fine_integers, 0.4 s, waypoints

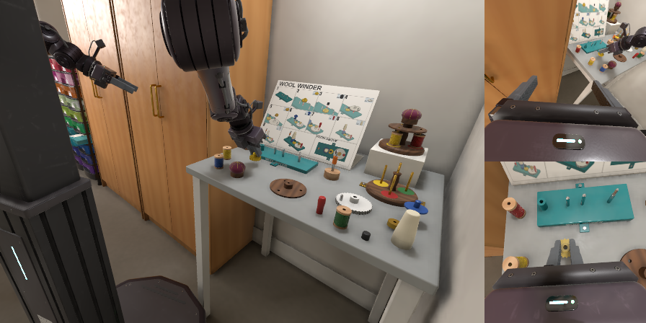R 397 -285 51, 57 -20 -80, -34 -94 0, 16. L 372 195 226, 49 -72 -49, -80 -59 8, 110. Base. Camera -342 -481 347, 87 29 -40, 33 -94 5
39670,-28538,5061,28349,-4898,9529,1584,37185,19530,22642,21176,-10048,11769,11000,0,0,0

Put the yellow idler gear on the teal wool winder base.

46771,-35139,8546,28429,-4733,9589,0,37267,19489,22623,21184,-10059,11773,11000,-3,-1,0
